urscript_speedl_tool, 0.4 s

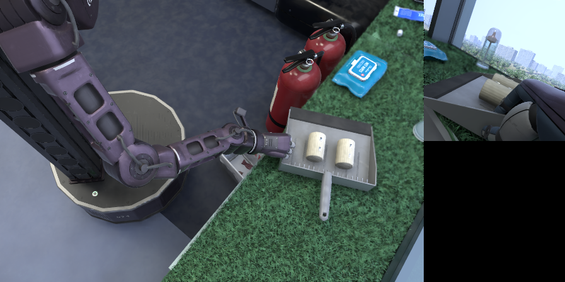R 204 819 402, 43 85 30, 90 -38 -22, 0, tips 13 32 104, 15 43 105, 4 42 105, -11 41 103, -23 44 91. Camera 1361, 0 90 45, 100 0 0

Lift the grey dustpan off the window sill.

speedl(in_tool([0.002, 0.001, -0.010, 0.02, 0.05, -0.08]), a=5)
rq_move(255)
set_thumb([0.002, 0.010, -0.009])
set_index([-0.001, -0.009, -0.004])
set_middle([0.000, -0.004, -0.003])
set_ring([0.004, -0.013, -0.009])
set_little([0.000, 0.000, 0.000])
